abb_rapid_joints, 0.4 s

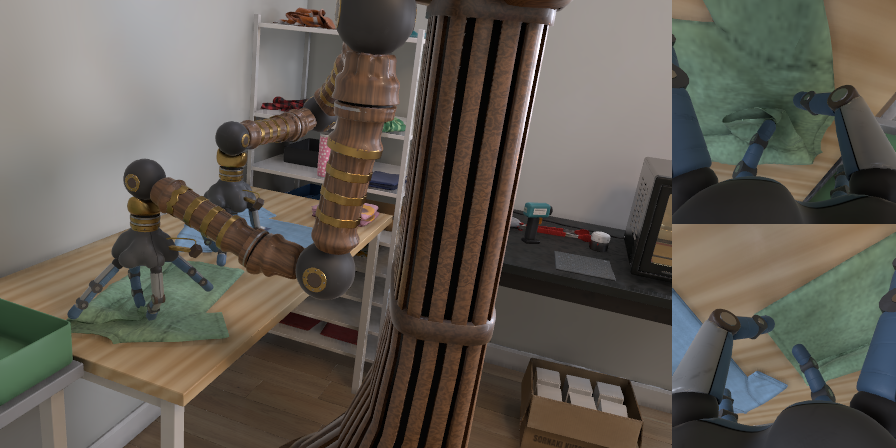R joints 69 55 -123 129 44 -90 61, 410 -182 868, 0 1 -100, 99 15 0, 42, tips 0 -31 179, 146 0 158, 0 31 179, -145 0 158. L joints -77 1 60 109 -1 -110 -31, 512 107 824, 0 1 -100, -68 73 0, 42, tips 0 31 179, 146 0 158, 0 -31 179, -146 0 158. Torso joints 476. Base. Camera 54 1207 1427, 6 -95 -32, -99 -9 9
T_ROB_R: MoveAbsJ [69.2,55.4,-123.1,128.6,43.5,-89.9,61.5], vmax, fine, tool0;
T_ROB_R: g_MoveTo 42.1;
T_ROB_R: Set_thumb [0.0,-30.8,178.9];
T_ROB_R: Set_index [145.8,0.0,157.7];
T_ROB_R: Set_middle [0.0,30.9,178.9];
T_ROB_R: Set_ring [-145.4,0.0,157.8];
T_ROB_L: MoveAbsJ [-77.0,1.1,60.3,109.2,-1.4,-109.5,-30.7], vmax, fine, tool0;
T_ROB_L: g_MoveTo 41.9;
T_ROB_L: Set_thumb [0.0,30.6,179.0];
T_ROB_L: Set_index [145.7,0.0,157.8];
T_ROB_L: Set_middle [0.0,-30.9,179.0];
T_ROB_L: Set_ring [-145.6,0.0,157.6];
Set_torso [476.1];
Set_base [0.0,0.0,0.0];

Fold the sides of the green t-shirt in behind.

T_ROB_R: g_MoveTo 42.2;
T_ROB_R: Set_thumb [0.0,-30.6,178.9];
T_ROB_R: Set_index [145.0,0.0,158.3];
T_ROB_R: Set_middle [0.0,31.0,178.9];
T_ROB_R: Set_ring [-145.8,0.0,157.5];
T_ROB_L: MoveAbsJ [-78.5,-4.0,57.7,111.9,3.5,-109.6,-24.8], vmax, fine, tool0;
T_ROB_L: Set_thumb [0.0,31.0,179.0];
T_ROB_L: Set_index [146.2,0.0,157.8];
T_ROB_L: Set_middle [0.0,-30.8,178.9];
T_ROB_L: Set_ring [-145.4,0.0,157.6];
